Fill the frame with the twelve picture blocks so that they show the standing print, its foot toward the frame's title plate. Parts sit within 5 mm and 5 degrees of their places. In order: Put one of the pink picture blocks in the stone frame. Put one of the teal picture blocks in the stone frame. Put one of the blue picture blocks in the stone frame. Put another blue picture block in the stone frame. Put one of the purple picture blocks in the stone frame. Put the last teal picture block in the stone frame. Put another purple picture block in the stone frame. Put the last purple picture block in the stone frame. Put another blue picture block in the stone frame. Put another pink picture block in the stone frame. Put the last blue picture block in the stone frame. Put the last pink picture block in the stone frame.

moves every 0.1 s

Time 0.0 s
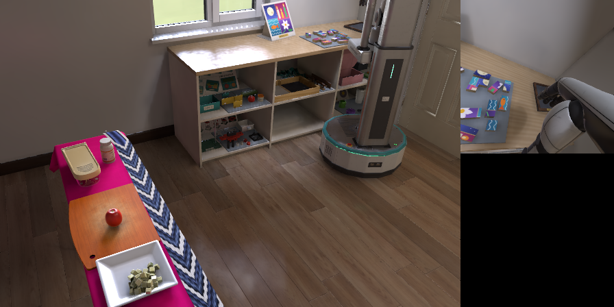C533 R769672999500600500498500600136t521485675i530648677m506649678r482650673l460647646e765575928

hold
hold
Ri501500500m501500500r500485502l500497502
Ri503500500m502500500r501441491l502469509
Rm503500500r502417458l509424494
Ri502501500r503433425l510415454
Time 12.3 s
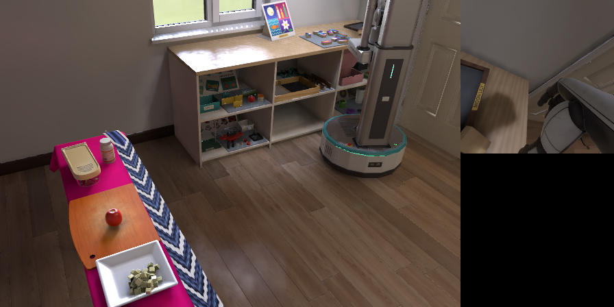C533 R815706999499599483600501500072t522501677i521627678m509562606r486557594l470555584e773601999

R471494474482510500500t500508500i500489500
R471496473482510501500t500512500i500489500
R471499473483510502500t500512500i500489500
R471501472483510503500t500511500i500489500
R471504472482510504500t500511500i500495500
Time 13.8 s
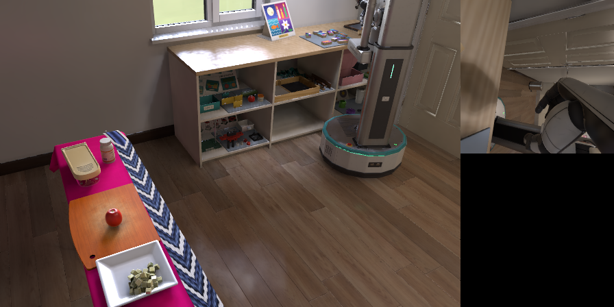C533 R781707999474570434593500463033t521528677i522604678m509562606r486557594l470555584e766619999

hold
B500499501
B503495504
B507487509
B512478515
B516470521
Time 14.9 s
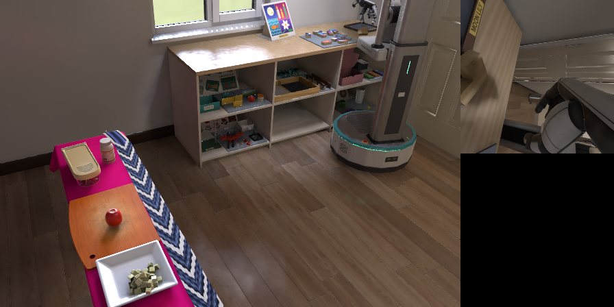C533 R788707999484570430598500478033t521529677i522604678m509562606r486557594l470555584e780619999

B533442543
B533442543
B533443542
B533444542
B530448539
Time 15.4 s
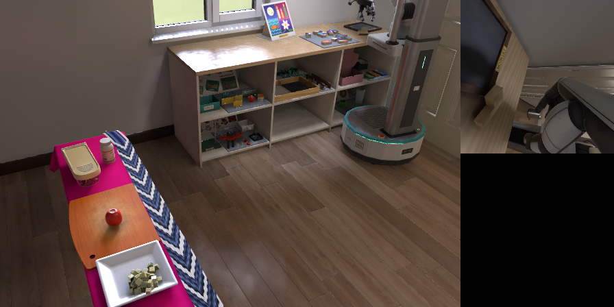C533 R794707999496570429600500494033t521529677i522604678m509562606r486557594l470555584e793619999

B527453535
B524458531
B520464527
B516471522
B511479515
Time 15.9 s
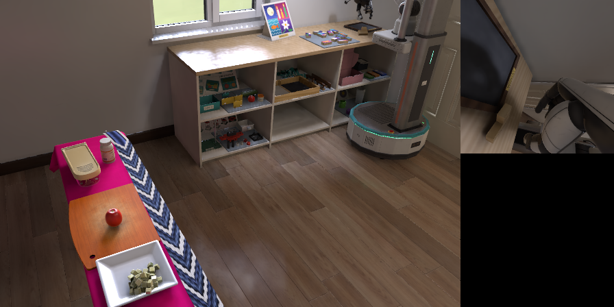C533 R795707999504570429600500506033t521529677i522604678m509562606r486557594l470555584e799619999

B507488509
hold
hold
hold
hold
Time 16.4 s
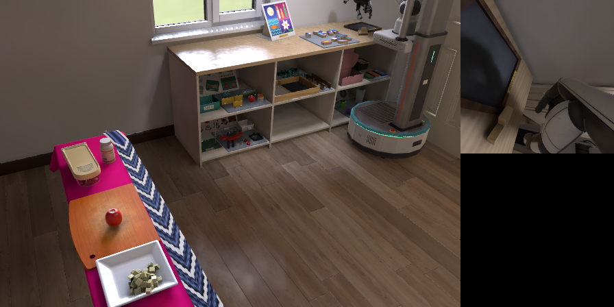C533 R794707999505570429600500507033t521529677i522604678m509562606r486557594l470555584e800619999

hold
R501503499e500504500
R501510499e500511500
R501517499e500519501
R501522499e500523501
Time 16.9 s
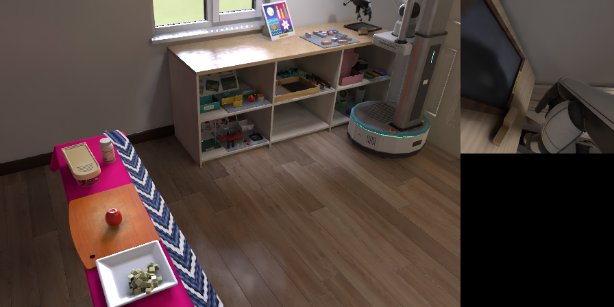C533 R795713999505570429600500507033t521529677i522604678m509562606r486557594l470555584e800624999

R501521499e500522500
R500515499e500518500
R500507499e500510500
hold
hold
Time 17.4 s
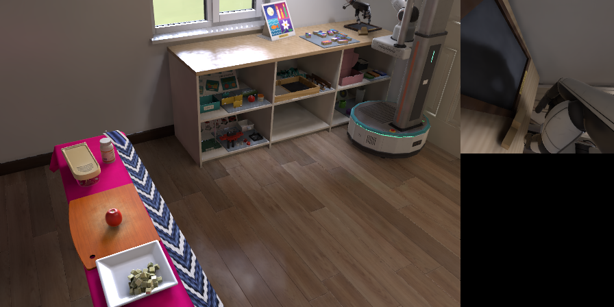C533 R794719999505570429600500507033t521529677i522604678m509562606r486557594l470555584e800631999

hold
hold
R505505498500501500500
R508512497500503500500
R506516498
R502517499
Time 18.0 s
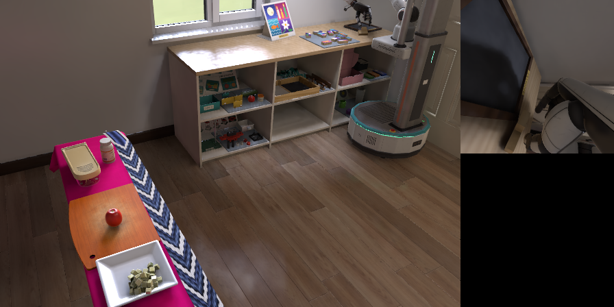C533 R796724999503570428600500504033t521529677i522604678m509562606r486557594l470555584e801632999

R500516499
R500515499
R500512499
R500509499
hold
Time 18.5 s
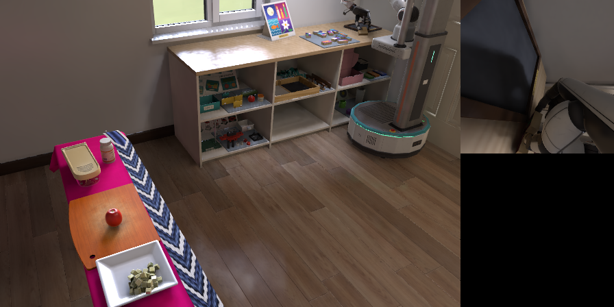C533 R796732999503570428600500504033t521529677i522604678m509562606r486557594l470555584e800636999

R501500500
hold
hold
Rt500503500i500497500
Rt500505500i500495500
Rt500505500i500495500
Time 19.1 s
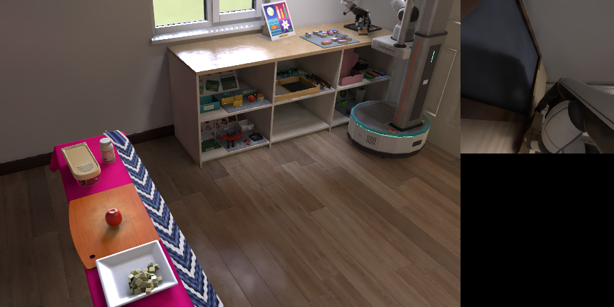C533 R796732999503570428600500505028t522532677i522601678m509562606r486557594l470555584e800636999

Rt500505500i500495500
Rt500504500i500495500
Rt499504500i499495500
Rt499505500i499495500
Rt500505500i500494500
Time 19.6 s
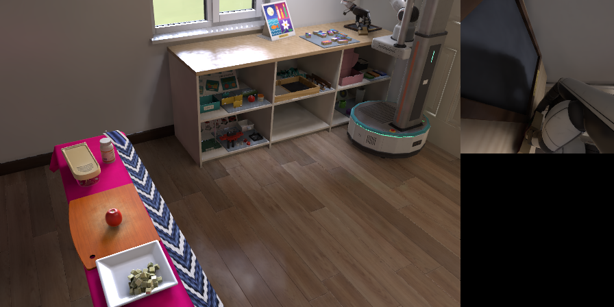C533 R796732999503570429600500505020t521538677i521596679m509562606r486557594l470555584e800636999

Rt500502499i500496499m500500499r500500499
Rt501507498i501491498m500500496r500501497l500501498
Rt501512497i501488497m500499495r500500496l500500496
Rt501513497m500500495r500500496l501500496
R501498499t501514497i502487497m500500495r500500496l501501496
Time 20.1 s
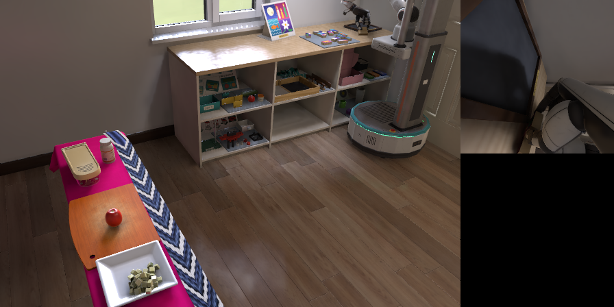C533 R796732999503570429600500505018t521538677i521593678m509561601r486557590l470556581e800636999

R501493499m500500495r500500496l501501496
R501488499m500500496r500501496
R501482499m500500496r500501496l500501497
R500479500m500500496r500501496l500501497
R497479503503500500500m500500496r499501496l500501497
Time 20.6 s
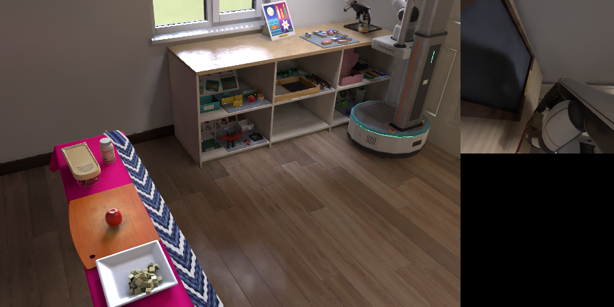C533 R796725999503570429600500504018t521538677i522593678m509562593r486558584l470558575e801632999

R493482505506500500500
R489483508510501501500m500501497r499502498l500501498
R487484511512501501500
R485487512515501500500m500502498r500502498l500501499
R483492513517501501500
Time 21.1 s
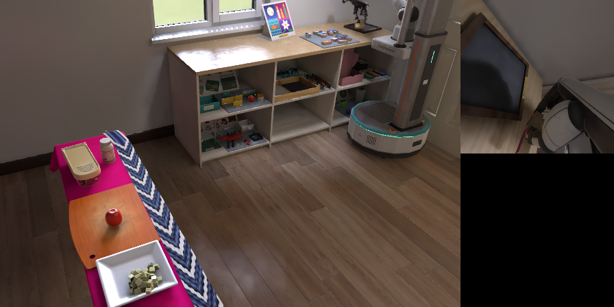C533 R790717999502583444600500503019t521538677i522593678m509563589r486560580l469559573e800625999

R483494514517501501500
R483495515517501501500
R482497514518502501500
R482497514519502501500
R482498514518501501500
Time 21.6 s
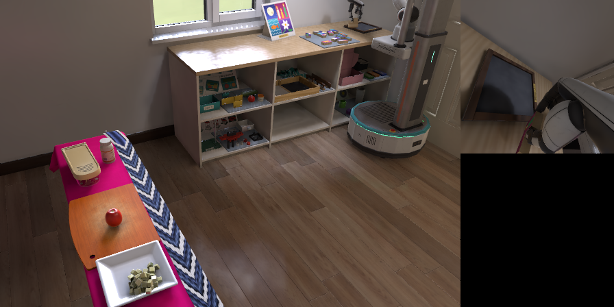C533 R779716999501597478600499500019t521538677i522593678m509564588r486560580l469559572e797620999

R482498514518501501500
R482498513518501501500
R483499513518501500500
R482501514518502500500
R482504514518502501500
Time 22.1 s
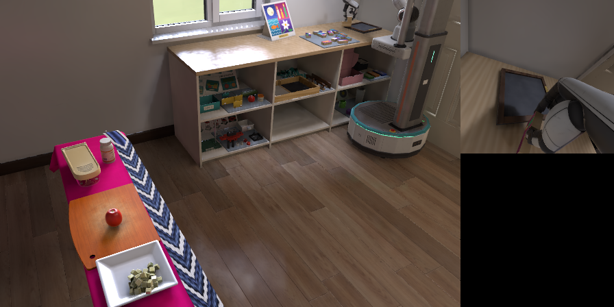C533 R768717999501599511600499497019t521538677i522593678m509564588r486560580l469559572e793618999

R482505513518501501500
R482506513517501500500
R483507513517501500500
R483508514518501500500
R483507513517501500500
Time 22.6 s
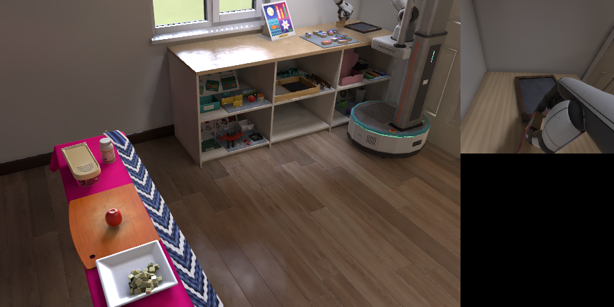C533 R759720999502592540600500495019t521538677i522593678m509564588r486560580l469559572e787621999

R484506512515501500500
R488505510513501500500
R491504508511500500500
R493503506508500500500
R495502504506500500500
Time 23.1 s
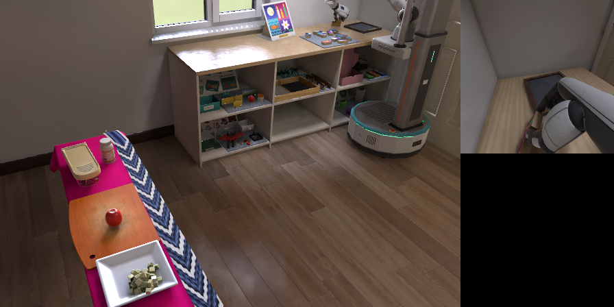C533 R752723999504580560600500493019t521538677i522593678m509564588r486560580l469559572e781627999

R498500502
hold
hold
hold
R501505499
R501510497
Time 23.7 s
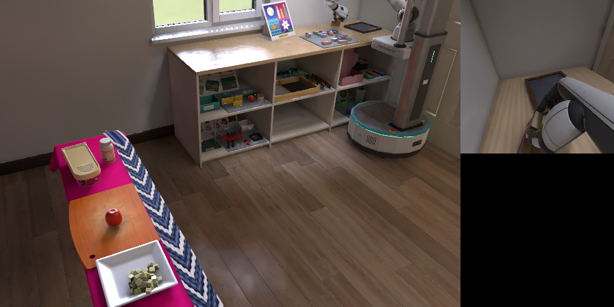C533 R752724999504579561600500493019t521538677i522593678m509564588r486560580l469559572e780628999

R501508494
R501502492
R501502490
R501503489
R500505488
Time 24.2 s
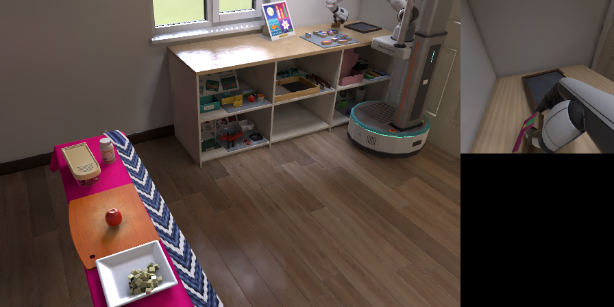C533 R751727999504579562600500493019t521538677i522593678m509564588r486560580l469559572e780627999

R500505488
R500506488
R501507489
R501508490
R501508491
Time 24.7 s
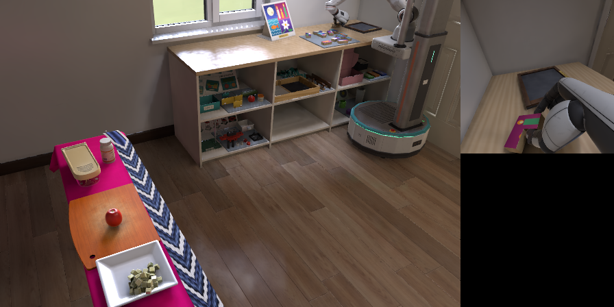C533 R751731999504579562600500493019t521538677i522593678m509564588r486560580l469559572e779626999

R501509491
R500510493
R500508495
R501506496
R502504497
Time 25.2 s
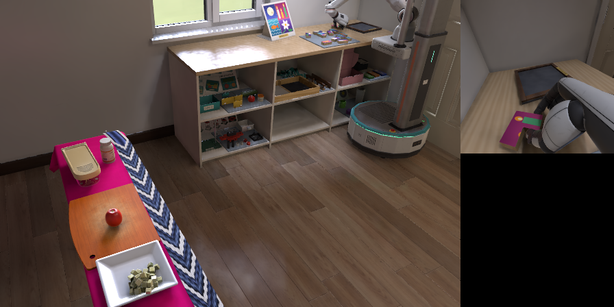C533 R751736999504579562600500493019t521538677i522593678m509564588r486560580l469559572e777627999

R502503498
R501501499
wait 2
R501500500500500500500t501507499i500493499
R501500500501500500500t499500500i500499500
Rt500499500i500501500
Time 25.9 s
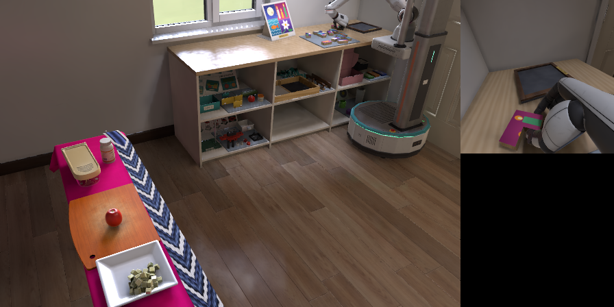C533 R751737999504578562600500493020t521538677i521594679m509564588r486560580l469559572e777628999

R501500500499500500500t500498500i500501500
Rt500498500i500502500
Rt500497500i500502500
R502498500t500492500i500508500m500498506r500500504l501498504
R502496500t500492500m500497510r500498505l500498504
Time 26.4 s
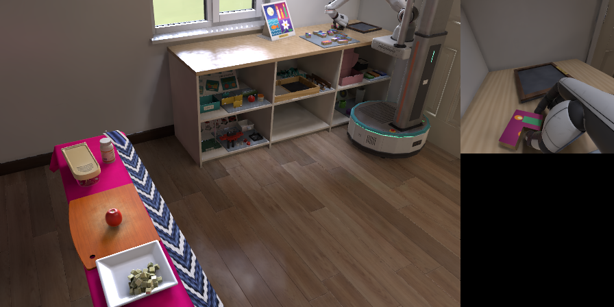C533 R751737999504579561600500493027t521533677i521599679m509563590r486560581l469559573e777628999

R501489499t500496500i500504499m500499512r500496506l501497508
R501483499m499500509r500498507l500499505
R501485501497500500500t500501500m499501506r500499506l500500504
R501491502494500501500r500501505l501500502
R501494503490501501500m500500502r500500503l501500502
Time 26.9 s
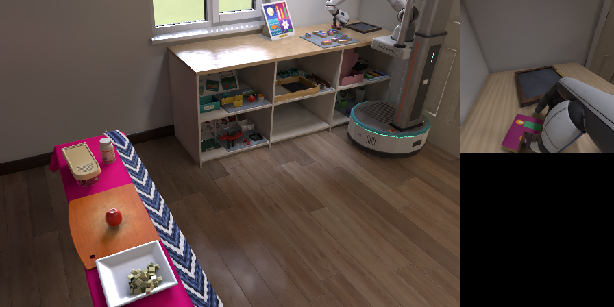C533 R751731999504582558600500493032t521529677i522603678m509562604r486557591l469557581e779625999

R501492504487501501500r500500503l501500502
R502491505486500501500l500500502
R502492505485500501500l500499502
R502492504484500501500
R502492505484500501500
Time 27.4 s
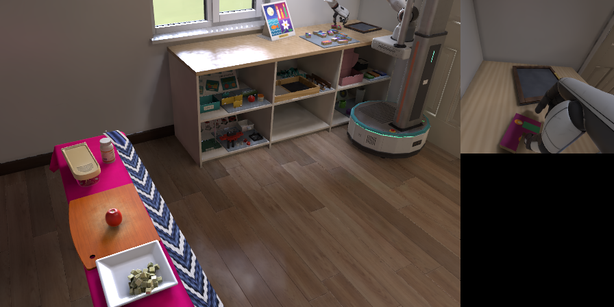C533 R751728999503594533600500492032t521529677i522603678m509561605r486557594l469556585e781628999

R502493506484500501500l501500500
R501493506485500501500
R501494504486500501500
R502496503489500501500
R502497503492500501500
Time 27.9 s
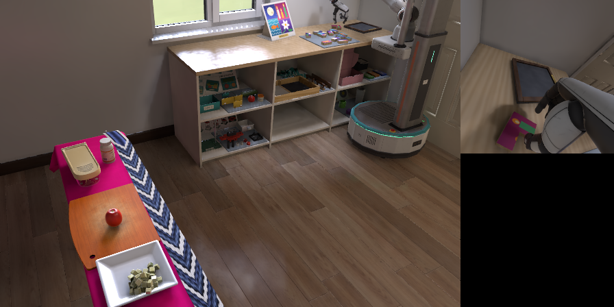C533 R751725999501600507600500492032t521529677i522603678m509561605r486557594l470556585e781640999

R502498502494500501500
R501499501
hold
hold
hold
Rt500499500i500502501m500500502
